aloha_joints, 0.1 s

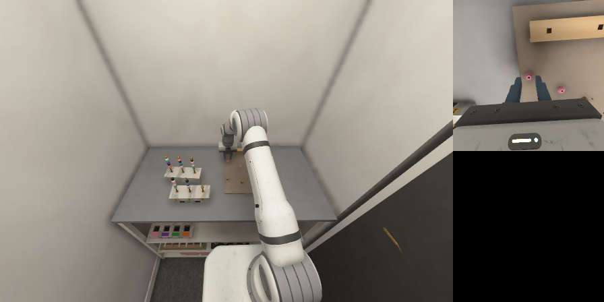R joints -11 55 78 0 46 11, 695 120 901, 1 0 -100, 0 -100 0, 27. Torso joints 581. Base. Camera 6 148 1617, 72 -2 -69, -3 -100 0
[-0.187, 0.959, 1.366, -0.003, 0.809, 0.186, 0.25, 0.581, 0.000, 0.000, 0.000]

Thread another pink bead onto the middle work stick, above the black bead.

[-0.188, 0.986, 1.365, -0.003, 0.783, 0.186, 0.25, 0.581, 0.000, 0.000, 0.000]
